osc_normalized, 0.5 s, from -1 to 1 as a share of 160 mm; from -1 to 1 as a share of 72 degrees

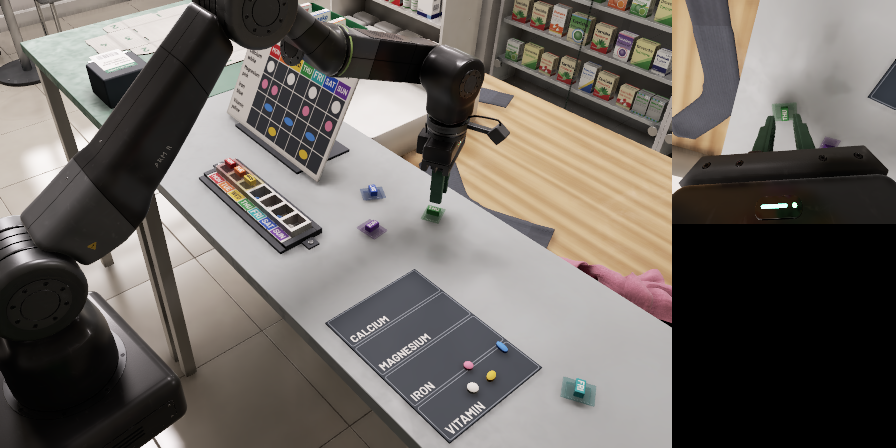R 709 -148 60, 0 0 -100, -93 -37 0, 25. Base. Camera -50 -661 729, 54 55 -64, 71 -70 -1

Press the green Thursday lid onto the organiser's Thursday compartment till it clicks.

[-0.013, 0.026, -0.205, 0.000, 0.001, 0.011, 0.55, 0.000, 0.000, 0.000]
